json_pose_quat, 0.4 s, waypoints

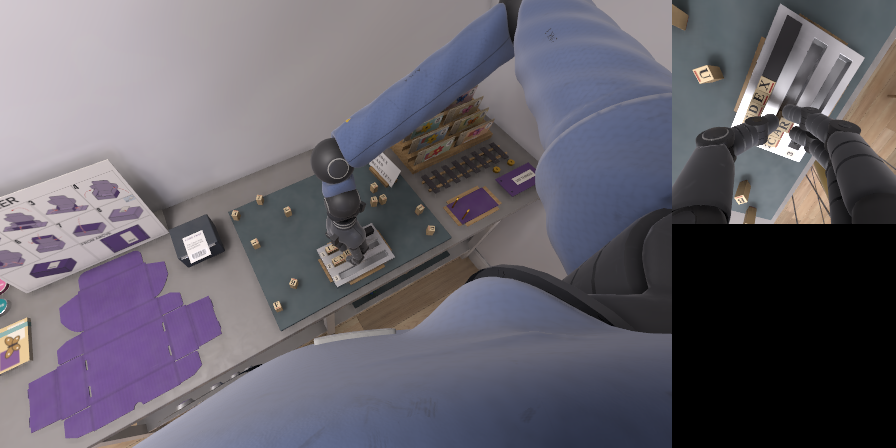R 460 -180 75, -2 -7 -100, -85 -53 5, 8, tips 0 -18 176, 15 7 177, -15 18 178. Head -19 60. Camera 118 -30 897, 46 -16 -87, -33 -95 0
{"arm": {"position": [0.460, -0.180, 0.075], "rotation": [0.036, 0.874, -0.484, 0.008], "gripper": 0.008, "thumb": [0.000, -0.018, 0.176], "index": [0.015, 0.007, 0.177], "middle": [-0.015, 0.018, 0.178]}, "head": [-0.331, 1.055]}

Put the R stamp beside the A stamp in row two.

{"arm": {"position": [0.462, -0.177, 0.068], "rotation": [0.065, 0.875, -0.479, 0.017], "gripper": 0.000, "thumb": [0.000, -0.014, 0.175], "middle": [-0.015, 0.011, 0.176]}, "head": [-0.331, 1.052]}
